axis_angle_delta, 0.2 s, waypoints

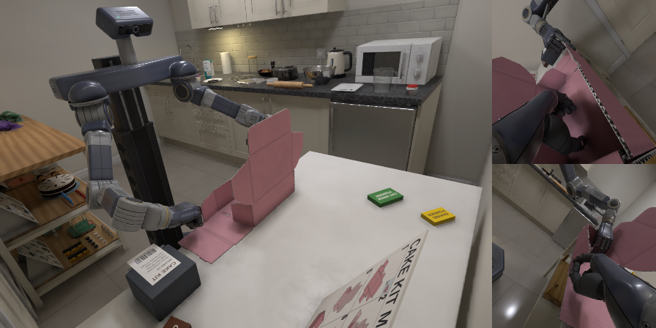R 544 -215 14, -1 26 -97, -1 97 26, 0, tips 33 78 94, 29 110 122, 5 40 64, -9 38 59, -22 37 54. L 620 61 18, 26 0 -97, -7 100 -2, 53, tips 14 -15 124, 20 -83 125, 4 -82 125, -12 -86 121, -27 -88 109. Base. Camera 1133 -572 546, -62 65 -45, 76 65 -11

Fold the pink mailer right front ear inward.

right position: 3.5 2.2 0.0; rotation: -0.99 -0.12 0.00 2.0; thumb: 0.0 -0.1 0.0; index: -0.1 0.1 -0.1; middle: 0.0 0.0 0.0; ring: 0.0 0.0 0.0; little: 0.0 0.0 0.0
left position: 0.0 0.2 -0.9; rotation: 0.95 0.31 0.08 1.1; gripper: 5.0; thumb: 0.1 -0.1 0.0; index: 0.0 0.2 0.0; middle: 0.0 0.0 0.0; ring: 0.0 0.0 0.0; little: 0.0 -0.1 0.0
base: 0.0 0.0 0.0
